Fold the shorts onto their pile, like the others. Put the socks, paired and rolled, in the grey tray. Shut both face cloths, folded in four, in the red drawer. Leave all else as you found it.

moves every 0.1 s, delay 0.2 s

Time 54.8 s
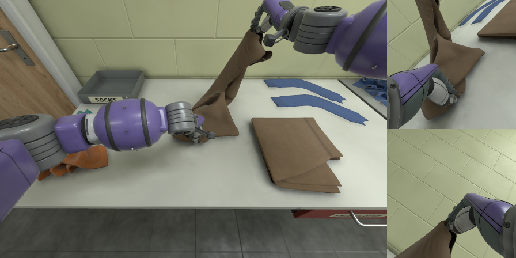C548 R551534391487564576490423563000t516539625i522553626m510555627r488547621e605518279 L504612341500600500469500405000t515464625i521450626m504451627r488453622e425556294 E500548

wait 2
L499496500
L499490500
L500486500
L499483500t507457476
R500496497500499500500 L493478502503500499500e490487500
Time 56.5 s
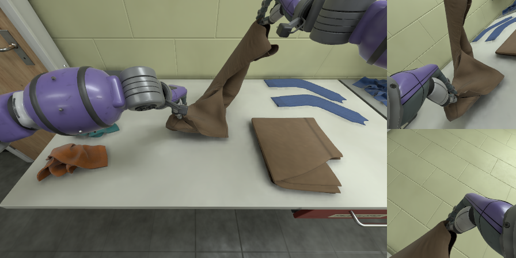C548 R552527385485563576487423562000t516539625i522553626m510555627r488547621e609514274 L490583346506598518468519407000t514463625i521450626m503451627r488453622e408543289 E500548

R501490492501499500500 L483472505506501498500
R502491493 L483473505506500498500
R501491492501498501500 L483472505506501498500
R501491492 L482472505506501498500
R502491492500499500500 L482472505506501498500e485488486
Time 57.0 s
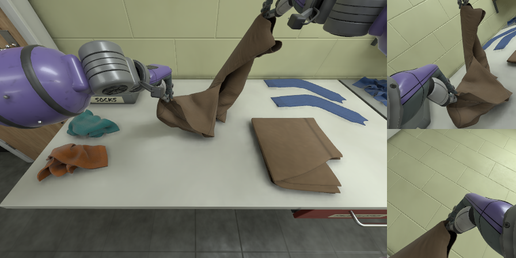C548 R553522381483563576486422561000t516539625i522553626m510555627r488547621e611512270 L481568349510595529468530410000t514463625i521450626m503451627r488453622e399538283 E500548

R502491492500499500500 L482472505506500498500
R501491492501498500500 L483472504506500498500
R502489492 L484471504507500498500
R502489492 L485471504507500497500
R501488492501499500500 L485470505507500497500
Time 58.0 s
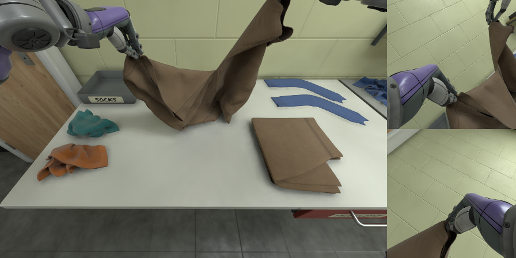C548 R554511373479561577483420558000t516539625i522553626m510555627r488547621e615508262 L464536355519584550470554421000t514463625i521450626m503451627r488453622e387530270 E500548

R501488492 L485470505507500497500
R502489492 L485471505508500497500
R502488492501499501500 L486471504508500497500
R502487492501498501500 L486472504507500497500
R501488492 L485471504507500497500
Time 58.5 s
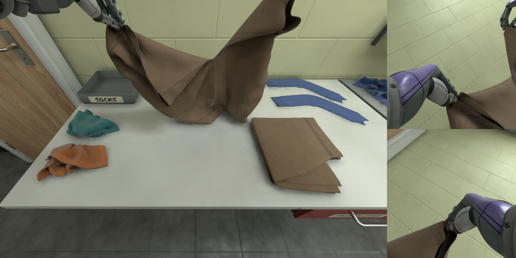C548 R555505368477560577482420557000t516539625i522553626m510555627r488547621e616506259 L456520358523575561473566430000t514463625i521450626m503451627r488453622e385527265 E500548

R501488492501499500500 L485471504508500498500
R501488492501499500500 L485471504508500498500
R502488492501498500500t505542476 L486471505507500497500e498493497
R502489493 L486471504507500497500
R502489493 L486472504507499497500
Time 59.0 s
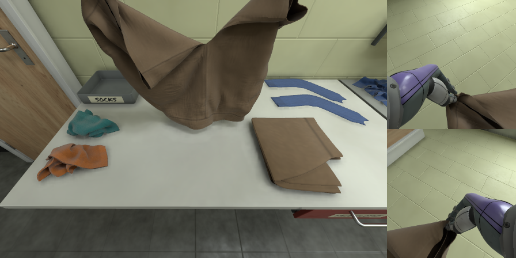C548 R555498364474558577482419555000t516539625i522553626m510555627r488547621e617503255 L449505361527565571477576439000t514463625i521450626m503451627r488453622e383525263 E500548

R501493495500499500500 L491483502505499498500
hold
hold
hold
L499500500
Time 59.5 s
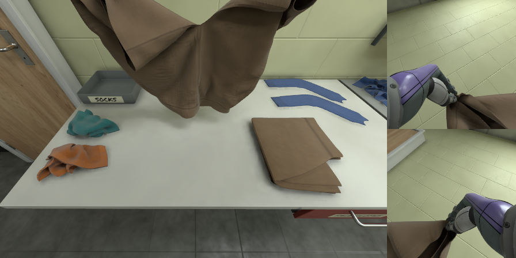C548 R556494361473558577480418554000t516539625i522553626m510555627r488547621e617502252 L443494362529557577480582446000t514463625i521450626m503451627r488453622e383523262 E500548

hold
R500499499
hold
hold
R500499500
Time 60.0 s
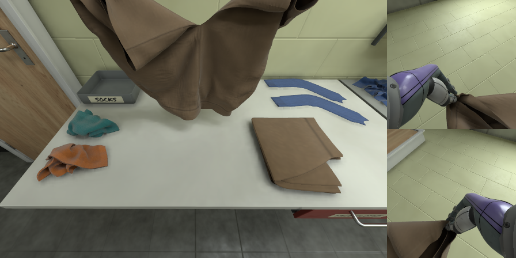C548 R556494361473558577481418554000t516539625i522553626m510555627r488547621e617502252 L443494362529557577480582446000t514463625i521450626m503451627r488453622e383523262 E500548

hold
hold
E500496
E500476
E500448
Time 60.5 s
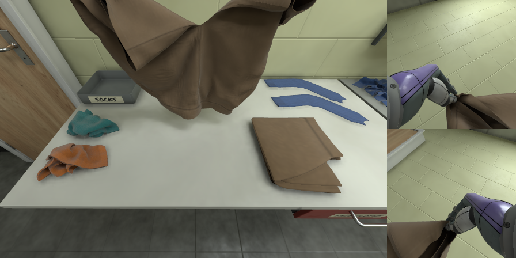C548 R556494361473558577481418554000t516539625i522553626m510555627r488547621e617501252 L443494362529557577480582446000t514463625i521450626m503451627r488453622e383523262 E500548

E500423
E500416
E500433
hold
hold
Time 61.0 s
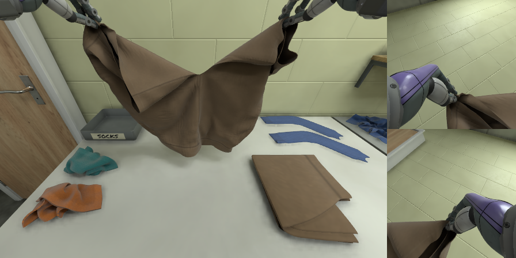C533 R556499359473558577480418554000t516539625i522553626m510555627r488547621e617506250 L443499360529557577480582446000t514463625i521450626m503451627r488453622e383528259 E500533

hold
hold
hold
hold
hold
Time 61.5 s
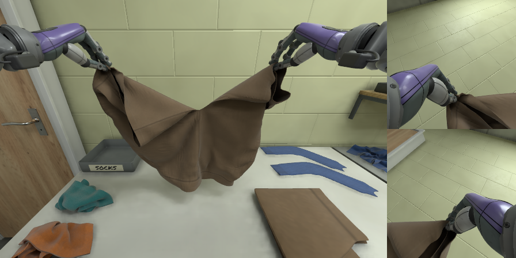C525 R556502358472558577480418554000t516539625i522553626m510555627r488547621e617509249 L443502359529557577480582446000t514463625i521450626m503451627r488453622e383531258 E500525

hold
hold
hold
hold
hold
